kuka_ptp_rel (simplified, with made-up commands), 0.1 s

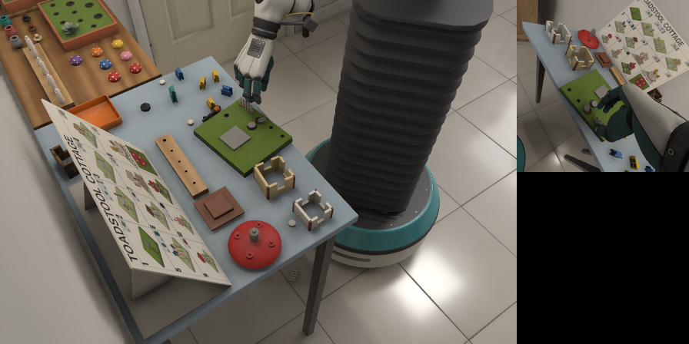R joints -34 47 138 10 -66 48, 308 -329 887, -1 0 -100, 98 -18 -1, 28, tips 15 26 124, 24 69 126, 6 69 125, -10 40 66, -21 39 59. Torso joints 382. Base. Camera 1106 -76 1684, -57 -19 -80, -29 96 -2

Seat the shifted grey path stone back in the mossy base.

PTP_REL {A1 0.37, A2 2.20, A3 -0.89, A4 3.00, A5 2.72, A6 -2.42}
GRIP(28.7)
